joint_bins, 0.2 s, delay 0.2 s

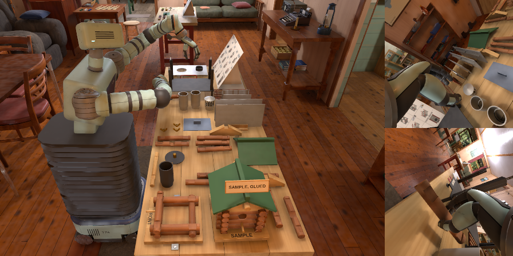R joints 104 3 -85 83 62 -43 37, 396 296 63, 27 19 -94, -3 98 19, 20, tips 12 21 104, 18 54 105, 3 55 105. L joints 98 81 -46 110 121 -103 71, 531 231 330, 0 0 -100, -96 26 0, 33, tips 13 -17 105, 18 -62 105, 4 -62 105. Torso joints 149. Base. Camera 515 -1144 836, 1 82 -58, 100 -2 0

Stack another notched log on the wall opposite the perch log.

146 148 136 146 148 115 139 16 128 130 127 128 127 127 128 128 128 127 128 128 128 127 129 128 106 128 128 128 128 128 128 128 128 128 129 128 128 128
